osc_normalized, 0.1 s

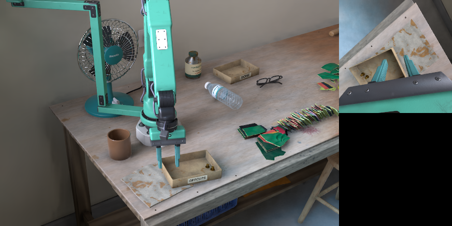R 283 105 846, 19 7 -98, 36 -93 0, 45. Camera 1542 406 1805, -84 -20 -51, -22 97 -1

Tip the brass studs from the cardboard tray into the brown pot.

[0.000, 0.000, 0.000, 0.000, 0.000, 0.000, 0.18]
